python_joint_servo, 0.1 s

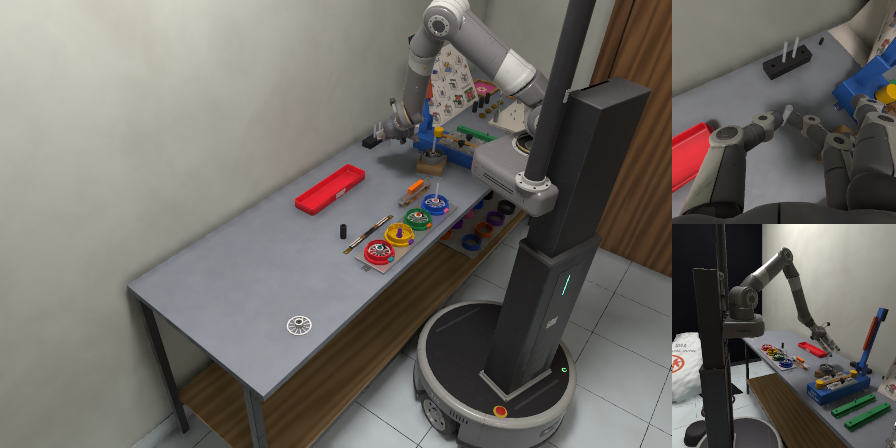R joints -43 47 -22 123 54 -29 96, 637 88 941, 66 -26 -70, -31 -95 6, 3, tips 0 -13 175, 30 96 176, 0 13 177, -30 98 176. Torso joints 876. Base. Camera -777 1211 1949, 66 -41 -62, -53 -85 0
arm.servo_j([-0.743, 0.827, -0.391, 2.144, 0.950, -0.509, 1.678])
arm.gripper.move(0.003)
arm.move_thumb(0.000, -0.013, 0.175)
arm.move_index(0.030, 0.096, 0.176)
arm.move_middle(0.000, 0.013, 0.177)
arm.move_ring(-0.030, 0.098, 0.176)
torso.move(0.876)
base.move(0.000, 0.000, 0.000)

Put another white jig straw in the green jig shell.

arm.servo_j([-0.579, 0.766, -0.263, 2.245, 0.622, -0.662, 1.808])
arm.gripper.move(0.000)
arm.move_thumb(0.000, -0.004, 0.171)
arm.move_middle(0.000, 0.000, 0.172)
arm.move_ring(-0.030, 0.098, 0.175)
